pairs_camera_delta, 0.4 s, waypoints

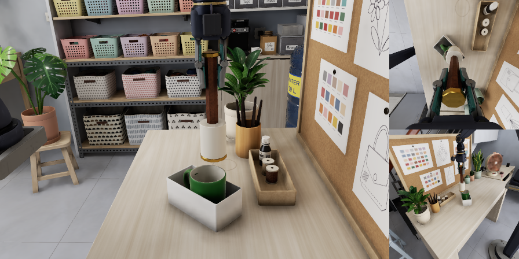R 34 -101 644, 4 92 38, 100 -5 2, 25. Camera 454, -4 -92 -38

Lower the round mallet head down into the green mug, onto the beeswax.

position x=-15 y=+17 z=-25 rotation rx=-0.2 ry=-0.1 rz=+0.2 grip=-10
